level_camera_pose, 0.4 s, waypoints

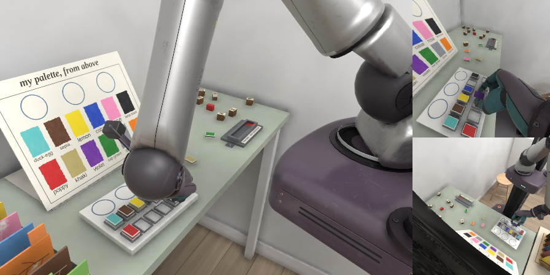R -77 429 489, -37 89 26, 57 0 82, 6, tips 16 32 124, 16 61 125, 6 45 63, -10 42 56, -22 41 51. Base. Camera 496, 3 50 86, 100 -6 0
R481607372463589526557500582006t500500500i500500500m500500500r500500500l500500500 B500500500

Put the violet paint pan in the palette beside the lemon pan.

R481612370463589526558500582000t502515495i502484494r499500501l501499501
